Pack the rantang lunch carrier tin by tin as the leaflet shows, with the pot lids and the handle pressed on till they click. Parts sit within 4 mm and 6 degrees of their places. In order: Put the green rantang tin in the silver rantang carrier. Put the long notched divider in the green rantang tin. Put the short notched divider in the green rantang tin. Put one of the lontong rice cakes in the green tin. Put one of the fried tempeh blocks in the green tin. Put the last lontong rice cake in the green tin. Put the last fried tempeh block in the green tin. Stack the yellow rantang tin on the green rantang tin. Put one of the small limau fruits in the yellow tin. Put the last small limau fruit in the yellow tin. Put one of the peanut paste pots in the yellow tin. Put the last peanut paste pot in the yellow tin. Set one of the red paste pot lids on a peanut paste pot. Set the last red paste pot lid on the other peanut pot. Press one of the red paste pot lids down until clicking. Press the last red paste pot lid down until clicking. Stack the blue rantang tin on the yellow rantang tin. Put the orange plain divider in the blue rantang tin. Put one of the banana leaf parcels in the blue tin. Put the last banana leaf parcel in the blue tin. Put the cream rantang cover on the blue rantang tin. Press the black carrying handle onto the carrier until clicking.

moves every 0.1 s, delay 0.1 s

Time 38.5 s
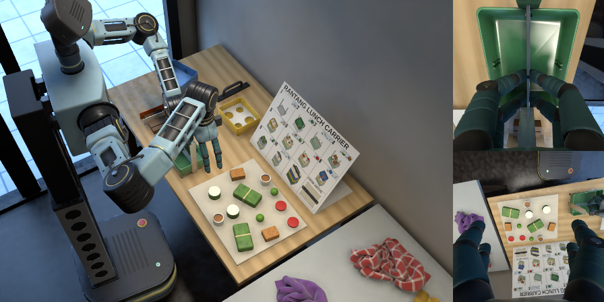C551 R477769473500600500459500591112t519434631i519566631m481566631r481434631e436724409 L449857552500600500417500445000t519506630i519494631m481494630r481506630e417764611

L498487501496501497500
L498491501494501496500
hold
L498498500497500498500
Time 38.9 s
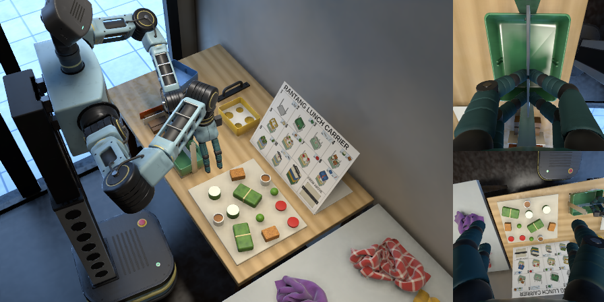C551 R477769473500600500459500591112t519434631i519566631m481566631r481434631e436724409 L448853552503600495416500445000t519506630i519494631m481494630r481506630e415763615

L499499500
hold
hold
hold
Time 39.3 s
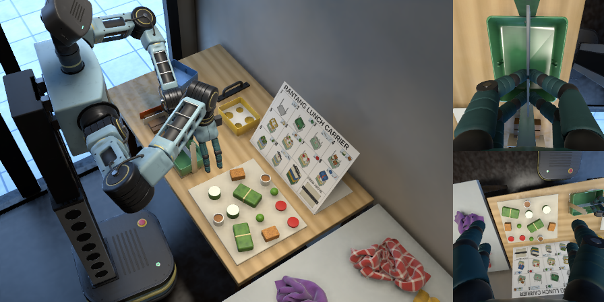C551 R477769473500600500459500591112t519434631i519566631m481566631r481434631e436724409 L449853551504600494416500445000t519506630i519494631m481494630r481506630e415763615

L499502500500501500500t500479488m500534474r500467476
L500504500
L500506500
L499506501
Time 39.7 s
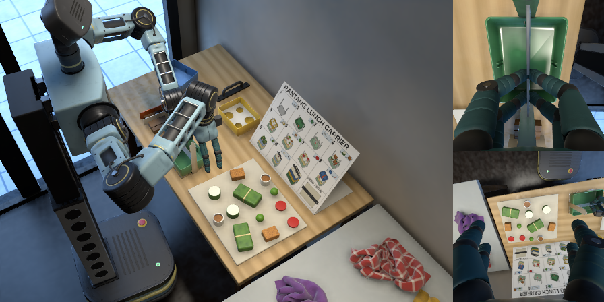C551 R477769473500600500459500591112t519434631i519566631m481566631r481434631e436724409 L449854551504600494416500446000t519506630i519494630m481494630r481506630e415763615

L498506501
L498506501
L499506501502500501500
L499506500503500502500
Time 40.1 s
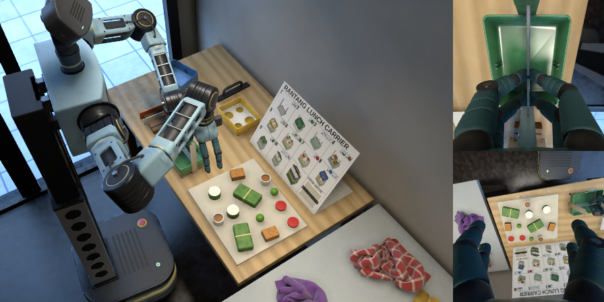C551 R477769473500600500459500591112t519434631i519566631m481566631r481434631e436724409 L449856552504600494416500446000t519506630i519494630m481494630r481506630e415764614

L500505499504500503500
L500506498504500503500
L501507498504500502500
L500509499
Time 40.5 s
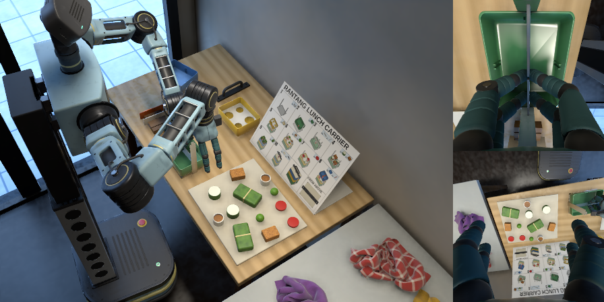C551 R477769473500600500459500591112t519434631i519566631m481566631r481434631e436724409 L449857551501600497416500446000t519506630i519494630m481494630r481506631e417765612

L499498501499500500500t499479488m500534473r500466474
L499497500499500500500
hold
hold
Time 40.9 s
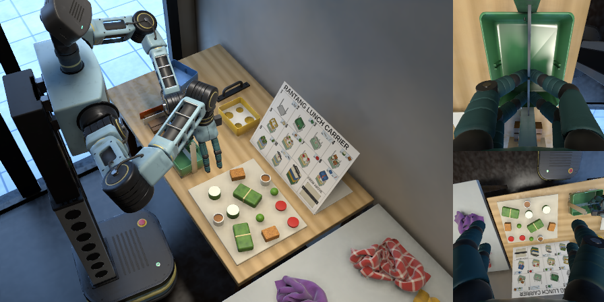C551 R477769473500600500459500591112t519434631i519566631m481566631r481434631e436724409 L449857551502600496416499446000t519506630i519494630m481494630r481507631e416765613

hold
hold
L500500500502500501500
L501501498504500501500
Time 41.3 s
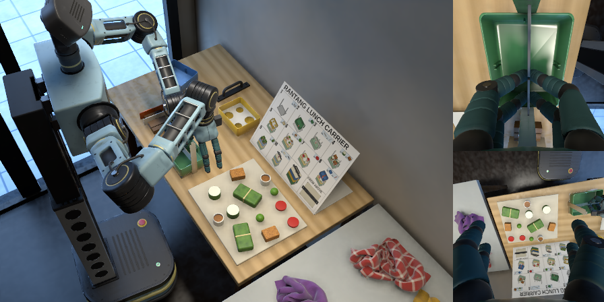C551 R477769473500600500459500591112t519434631i519566631m481566631r481434631e436724409 L449857551502600497416499446000t518506630i519494630m481494630r481507631e417765612

L502501498505500502500
hold
L502501500
L501501501
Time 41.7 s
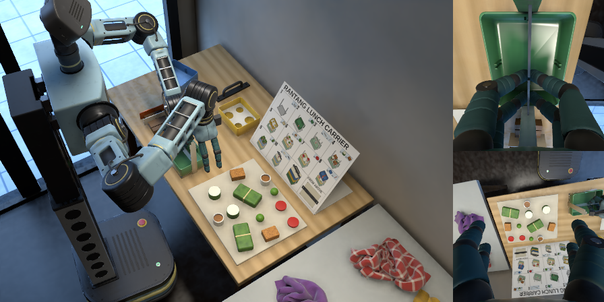C551 R477769473500600500459500591112t519434631i519566631m481566631r481434631e436724409 L449857551500600500416500446000t518506630i519494630m481494630r481506631e418765610

L500501501i500533475
L498500501
hold
L497501501
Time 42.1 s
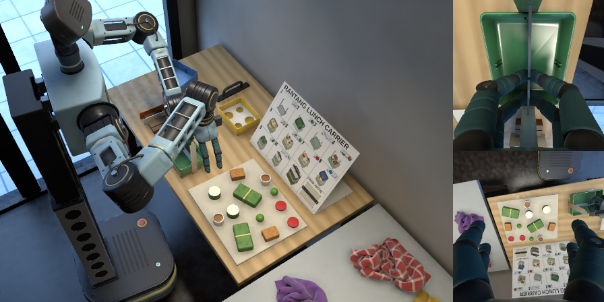C551 R477769473500600500459500591112t519434631i519566631m481566631r481434631e436724409 L449856551500600500416500446000t518506630i519494630m481494630r481506631e418765611

L497502500
L497501499
hold
L499501498
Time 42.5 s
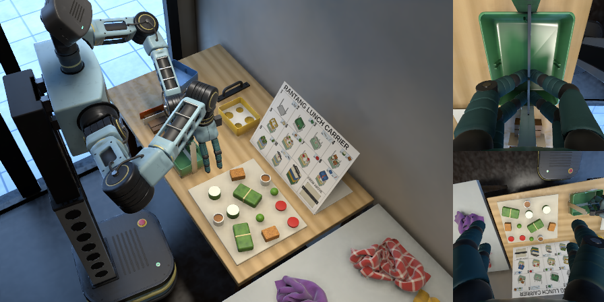C551 R477769473500600500459500591112t519434631i519566631m481566631r481434631e436724409 L449857551501600500416500446000t518506630i519494630m481494630r481507631e418765611

L500501498
L501501499
hold
L500500501
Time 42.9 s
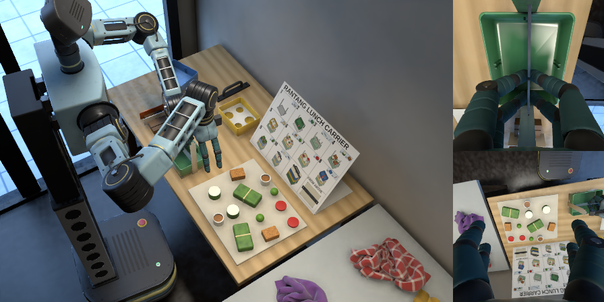C551 R477769473500600500459500591112t519434631i519566631m481566631r481434631e436724409 L449856551500600500416500446000t518506630i519494630m481494630r481507631e418765610

hold
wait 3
Li500533476r500465473
L499502500
L499503500
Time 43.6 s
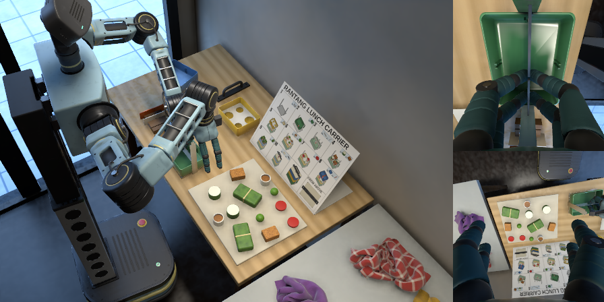C551 R477769473500600500459500591112t519434631i519566631m481566631r481434631e436724409 L449856551500600500416500446000t518506630i519494630m481494630r481506631e418765610

L499505500
L499507500
L499508500
L500509500
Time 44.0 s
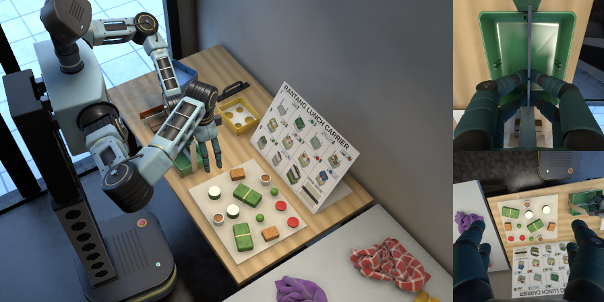C551 R477769473500600500459500591112t519434631i519566631m481566631r481434631e436724409 L449858551501600500416500446000t518506630i519494630m481494630r481507631e418765610

L500509500
L500510500t500479489i500532477m500534472r500465472
L500498499501500500500
hold
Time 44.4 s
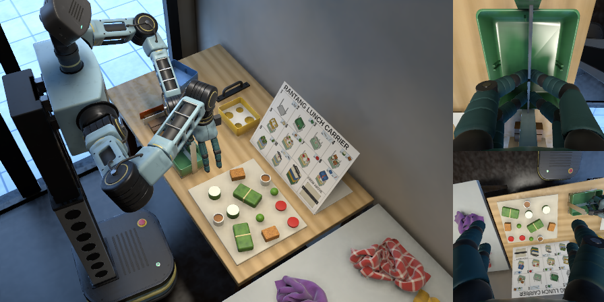C551 R477769473500600500459500591112t519434631i519566631m481566631r481434631e436724409 L449859551501600498416500446000t518506630i519495629m481494630r481507631e417766611

L500496499502500501500
hold
hold
L499501499
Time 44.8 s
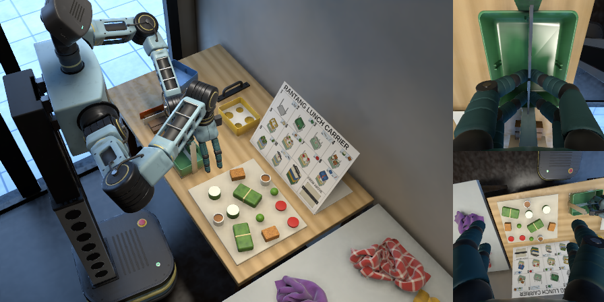C551 R477769473500600500459500591112t519434631i519566631m481566631r481434631e436724409 L449858551501600499416500446000t518507630i519495629m481494630r481506631e417765611

L499499499
L499493499502500501500
L499488499500500500500
L499486499498500499500
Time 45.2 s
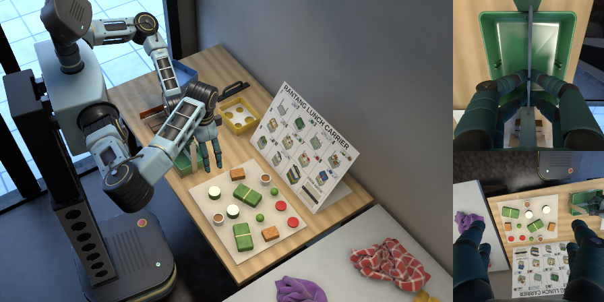C551 R477769473500600500459500591112t519434631i519566631m481566631r481434631e436724409 L449856551500600500416500446000t518507631i519494630m481494630r481506630e418765610

L498487500495500498500
L498492500496500498500
hold
hold
